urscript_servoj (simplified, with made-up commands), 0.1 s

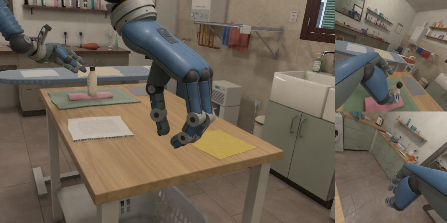R joints 125 35 49 101 80 82 -63, 729 -352 223, 0 0 -100, 54 -84 0, 29, tips 27 47 198, 37 102 200, 7 102 200, -22 102 194. L joints 133 45 1 110 12 57 30, 770 645 173, 84 -7 -54, -14 -99 -8, 80, tips 26 -22 198, 37 -128 200, 7 -128 199, -22 -128 194. Torso joints 299. Camera 423 -839 448, 48 82 -31, 87 -48 7
right: servoj([2.1845, 0.6173, 0.8542, 1.7545, 1.4032, 1.4346, -1.1072])
right: rq_move(207)
right: set_thumb([0.027, 0.047, 0.198])
right: set_index([0.037, 0.102, 0.200])
right: set_middle([0.007, 0.102, 0.200])
right: set_ring([-0.022, 0.102, 0.194])
left: servoj([2.3290, 0.7934, 0.0143, 1.9155, 0.2158, 0.9928, 0.5256])
left: rq_move(122)
left: set_thumb([0.026, -0.022, 0.198])
left: set_index([0.037, -0.128, 0.200])
left: set_middle([0.007, -0.128, 0.199])
left: set_ring([-0.022, -0.128, 0.194])
set_torso([0.299])

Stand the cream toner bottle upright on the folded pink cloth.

right: servoj([2.1850, 0.6167, 0.8539, 1.7557, 1.4017, 1.4348, -1.1052])
right: set_thumb([0.026, 0.048, 0.199])
right: set_middle([0.007, 0.102, 0.199])
left: servoj([2.4761, 0.8015, -0.0621, 2.0231, 0.2352, 1.0049, 0.4925])
left: rq_move(123)
left: set_thumb([0.027, -0.021, 0.198])
left: set_middle([0.007, -0.127, 0.199])
